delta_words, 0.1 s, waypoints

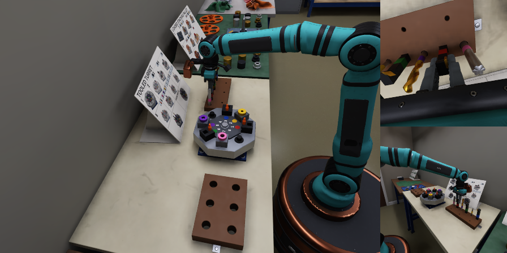R 55 681 976, 1 100 0, -22 1 -97, 17. Camera 1573, -5 69 72, 100 7 0

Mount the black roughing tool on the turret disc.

R right 10 up 39 near 9 tipaway 0 close 10
